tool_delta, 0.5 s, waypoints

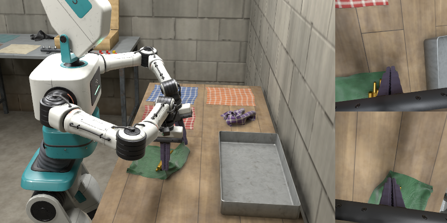R -9 828 1327, 0 100 0, -99 0 10, 2. L 73 836 1543, 26 97 -2, 96 -26 -10, 2. Base. Camera 876, 0 41 91, 100 0 0

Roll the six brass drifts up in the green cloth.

R504461481500500500498 L502523492511500500498 B500500500
